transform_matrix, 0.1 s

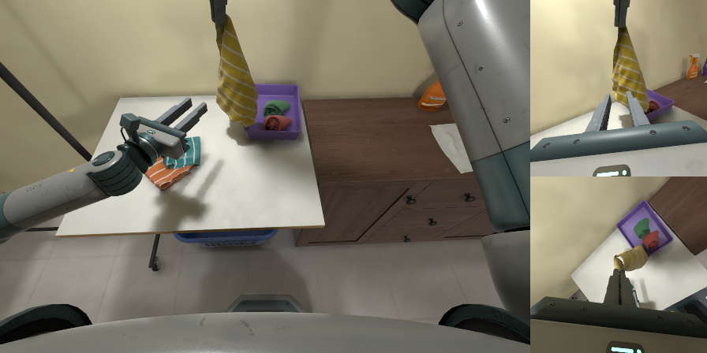R 714 106 1209, 27 13 -95, -70 -65 -29, 2. L 617 184 1040, 91 -41 -12, -41 -91 0, 36. Base. Head 0 56. Camera 127 2 1444, 56 0 -83, 0 -100 0
right matrix: 0.661 -0.700 0.271 0.714 -0.745 -0.655 0.127 0.106 0.089 -0.286 -0.954 1.209; gripper: 0.002
left matrix: 0.111 -0.409 0.906 0.617 -0.050 -0.912 -0.406 0.184 0.993 -0.001 -0.122 1.040; gripper: 0.036
base: 0.000 0.000 0.000
head: 0.000 0.977

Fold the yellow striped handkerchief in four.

right matrix: 0.750 -0.612 0.250 0.711 -0.652 -0.749 0.121 0.104 0.113 -0.254 -0.961 1.209; gripper: 0.000
left matrix: 0.112 -0.411 0.905 0.617 -0.051 -0.912 -0.408 0.184 0.992 -0.001 -0.123 1.041
head: 0.003 0.975
